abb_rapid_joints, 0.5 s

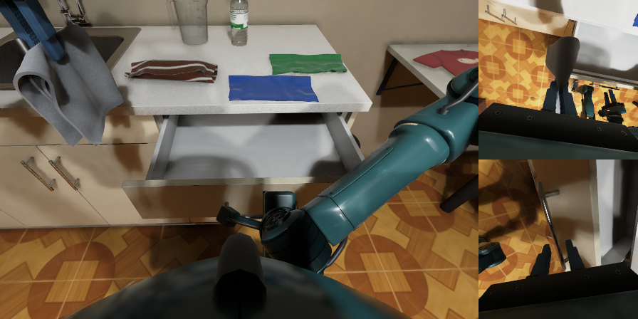R joints 89 19 -117 138 -141 94 37, 333 -63 843, 59 0 -81, 81 -1 59, 30. L joints 143 49 -120 97 -59 96 41, 435 269 1136, 7 1 -100, -1 -100 -1, 9. Torso joints 342. Base. Head 0 48. Camera 108 0 1269, 67 0 -74, 0 -100 0
T_ROB_R: MoveAbsJ [89.2,19.1,-116.5,138.5,-141.1,94.1,36.5], vmax, fine, tool0;
T_ROB_R: g_MoveTo 29.8;
T_ROB_L: MoveAbsJ [142.9,48.6,-119.9,96.6,-59.1,96.5,40.9], vmax, fine, tool0;
T_ROB_L: g_MoveTo 8.6;
Set_torso [342.4];
Set_base [0.0,0.0,0.0];
Set_head [0.1,48.0];

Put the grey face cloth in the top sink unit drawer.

T_ROB_R: MoveAbsJ [99.6,32.9,-101.7,142.7,-115.8,89.2,28.2], vmax, fine, tool0;
T_ROB_L: MoveAbsJ [143.0,48.5,-119.9,96.6,-59.1,96.5,41.2], vmax, fine, tool0;
T_ROB_L: g_MoveTo 6.0;
Set_base [0.2,0.0,0.0];
Set_head [0.1,47.9];
